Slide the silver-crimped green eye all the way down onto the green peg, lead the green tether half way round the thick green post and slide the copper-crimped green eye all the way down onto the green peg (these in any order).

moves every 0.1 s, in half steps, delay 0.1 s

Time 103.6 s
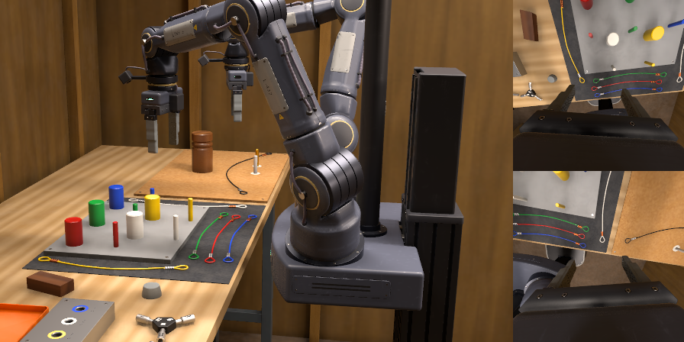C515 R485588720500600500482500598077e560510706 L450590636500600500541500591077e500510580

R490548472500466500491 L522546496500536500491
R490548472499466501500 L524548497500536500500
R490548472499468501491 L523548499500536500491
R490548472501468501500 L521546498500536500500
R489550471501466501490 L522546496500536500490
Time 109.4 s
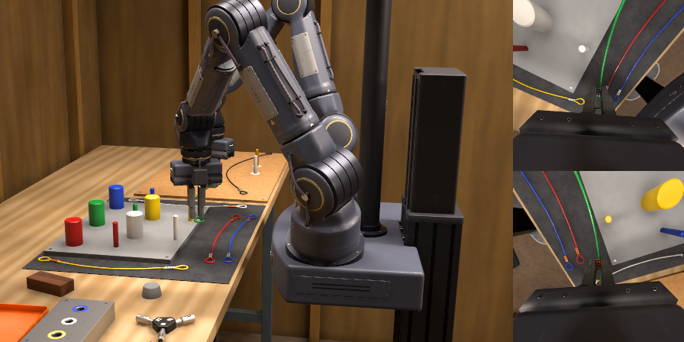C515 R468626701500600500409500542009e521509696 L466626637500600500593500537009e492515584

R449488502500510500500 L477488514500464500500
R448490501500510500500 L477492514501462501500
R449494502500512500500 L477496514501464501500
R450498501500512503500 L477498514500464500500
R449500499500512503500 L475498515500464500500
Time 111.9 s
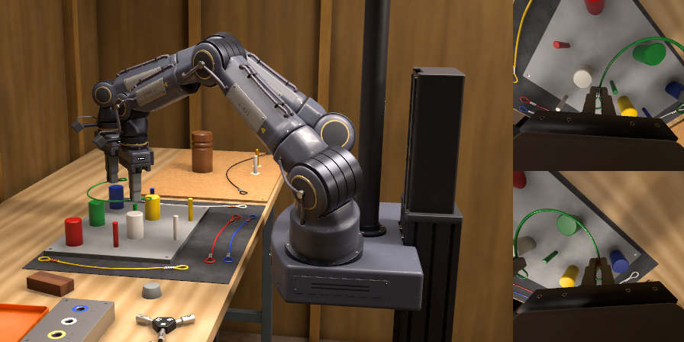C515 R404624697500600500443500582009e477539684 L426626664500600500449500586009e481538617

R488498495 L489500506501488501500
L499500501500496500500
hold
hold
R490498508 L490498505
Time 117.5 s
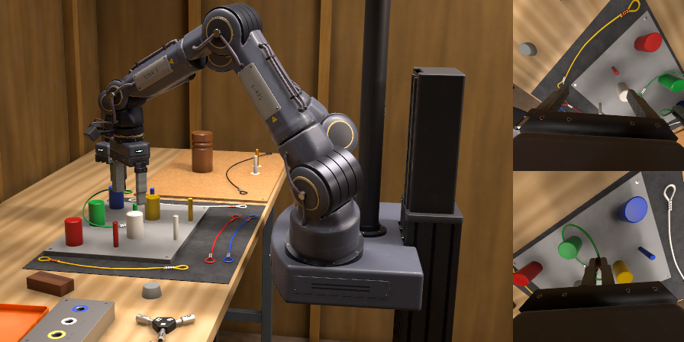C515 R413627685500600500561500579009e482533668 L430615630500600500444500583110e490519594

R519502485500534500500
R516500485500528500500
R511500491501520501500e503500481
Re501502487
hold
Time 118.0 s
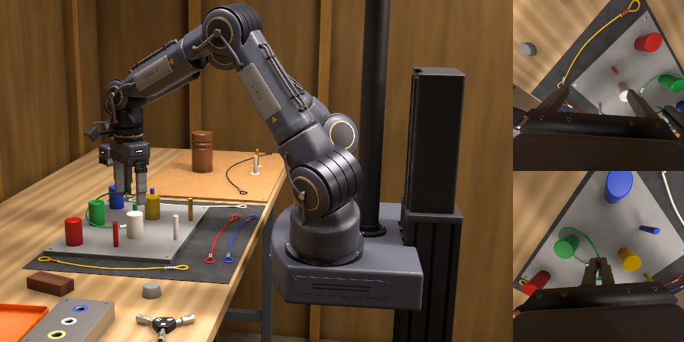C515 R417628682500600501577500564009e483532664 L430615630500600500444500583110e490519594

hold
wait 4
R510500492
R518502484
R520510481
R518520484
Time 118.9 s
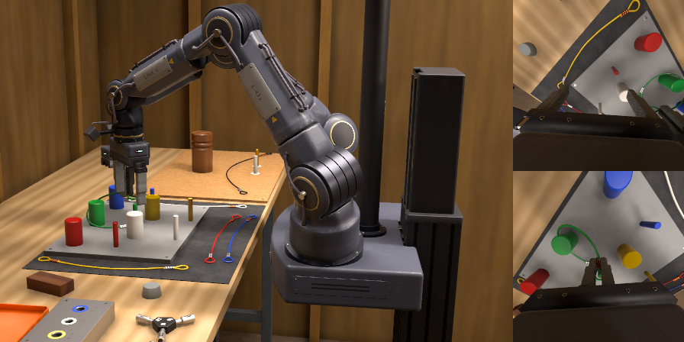C515 R419629680500600501577500564009e485530662 L430614630500600500444500583110e490519594

R512530490
R506538497
R503546500
R501550499
R501544499
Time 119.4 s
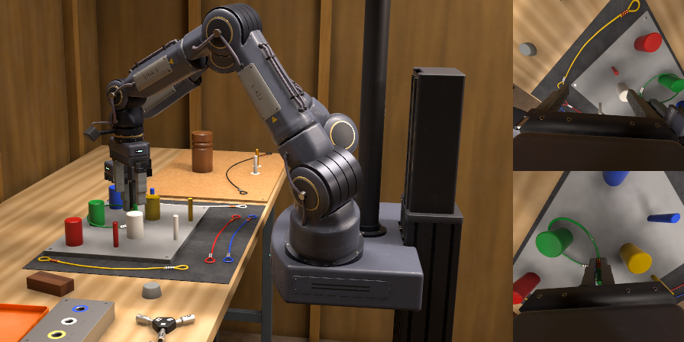C515 R420640678500600501577499564009e481535661 L430615630500600500444500583110e490519594

R503530500
R503514500
hold
hold
R500498500500500500515
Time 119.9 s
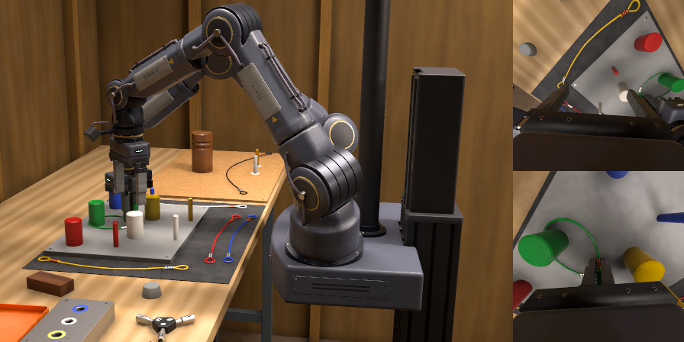C515 R420644678500600501577500564009e480537661 L430615630500600500444500583110e490519594

hold
hold
hold
hold
hold
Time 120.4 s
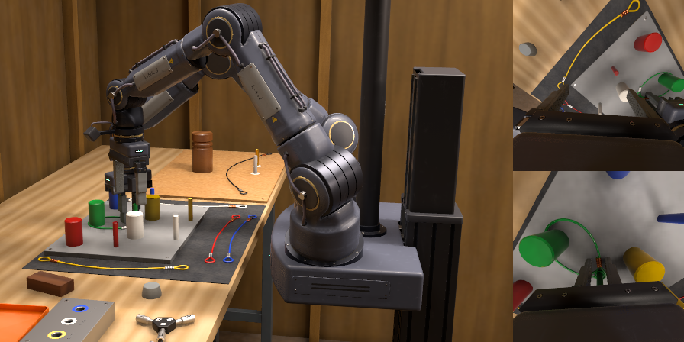C515 R420644678500600501577499564024e480537661 L430615630500600500444500583110e490519594

R503498500
R503488500
R503476500
R501454499
R503434500500500500504
R503418500e528468499
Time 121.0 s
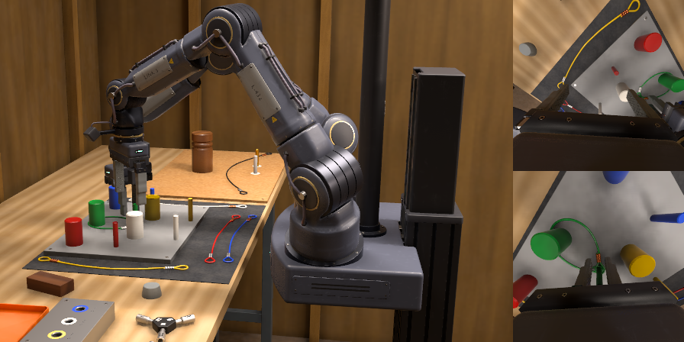C515 R420635678500600501577500564024e483532662 L430615630500600500444500583110e490519594

R509416505500500500540e531466501
R522420523e537460512
R540430542500500500540e541458524
R548448549499500499540e541462526 L503500500
R545460546500500500539
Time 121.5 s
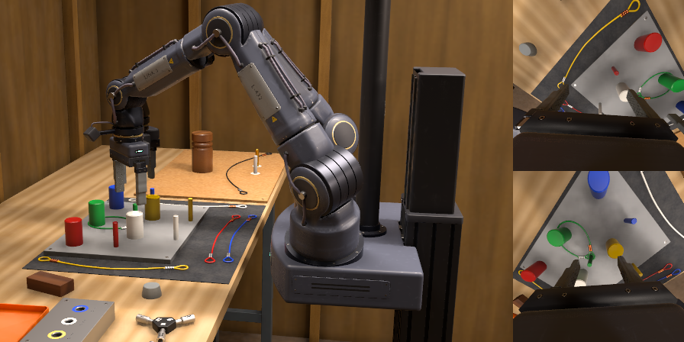C515 R427616686500600500577500564085e494521666 L430615630500600500444500583110e490519594

R533472532
R522482520
R512492508
hold
hold
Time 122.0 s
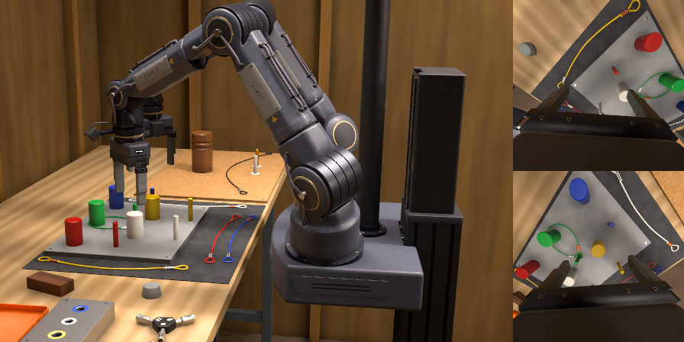C515 R432612691500600500577500564110e499517669 L430615630500600500444500583110e490519594

hold
hold
hold
hold
hold
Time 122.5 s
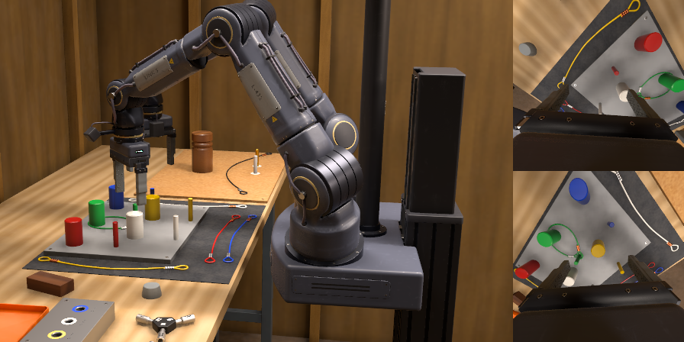C515 R432612691500600500577500564110e499517669 L430615630500600500444500583110e490519594

hold
hold
hold
hold
hold
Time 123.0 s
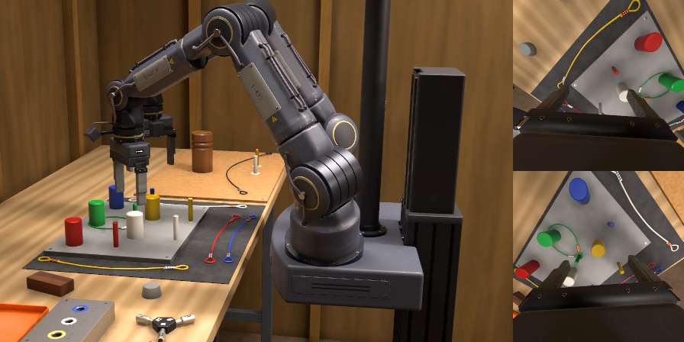C515 R432612691500600500577500564110e499517669 L430615630500600500444500583110e490519594

done
